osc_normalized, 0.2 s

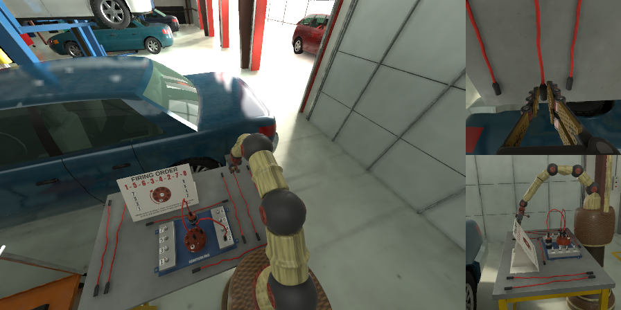R 778 -80 69, 29 0 -96, 1 100 0, 17. Base. Camera 58 164 1013, 66 -23 -72, -32 -95 0

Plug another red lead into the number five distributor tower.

[0.026, 0.046, 0.113, -0.006, 0.067, -0.042, 1.00, 0.000, 0.000, 0.000]
